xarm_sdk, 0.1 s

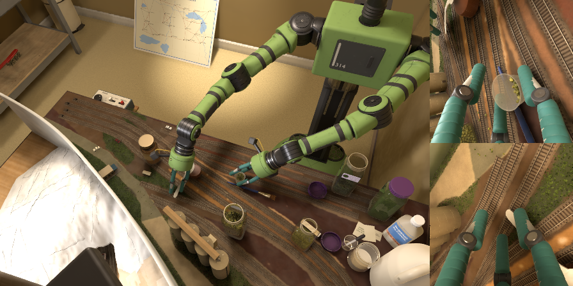R 723 -454 45, 59 -7 -80, -50 -81 -30, 34. L 595 -265 31, 34 -69 -64, -88 2 -48, 41. Camera 1095 -78 1069, -49 -26 -83, -39 92 -6
right.set_servo_cartesian([722.7, -453.6, 45.1, -159.6, -31.1, -42.3])
right.set_gripper_position(279)
left.set_servo_cartesian([595.0, -264.8, 31.4, -143.1, -36.9, -115.4])
left.set_gripper_position(343)

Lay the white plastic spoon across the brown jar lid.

right.set_servo_cartesian([723.3, -454.4, 34.1, -159.6, -31.1, -41.7])
left.set_servo_cartesian([595.5, -264.8, 30.0, -143.1, -36.8, -115.4])
left.set_gripper_position(329)
